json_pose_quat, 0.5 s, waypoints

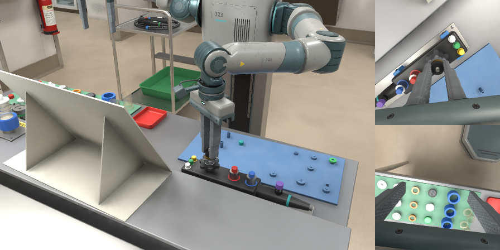R 344 -496 1131, 0 0 -100, 0 100 0, 128. L 739 169 976, 0 0 -100, -51 -86 0, 24. Base. Camera 1447 462 1520, -76 -39 -52, -45 89 -1
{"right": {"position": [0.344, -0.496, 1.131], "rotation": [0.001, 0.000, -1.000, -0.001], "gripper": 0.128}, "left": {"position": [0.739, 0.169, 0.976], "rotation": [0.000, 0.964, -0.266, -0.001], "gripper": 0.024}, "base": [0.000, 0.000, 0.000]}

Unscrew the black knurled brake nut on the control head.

{"right": {"rotation": [0.000, 0.000, -1.000, 0.000]}, "left": {"position": [0.739, 0.170, 0.976], "rotation": [0.000, 0.999, 0.036, -0.002], "gripper": 0.000}}
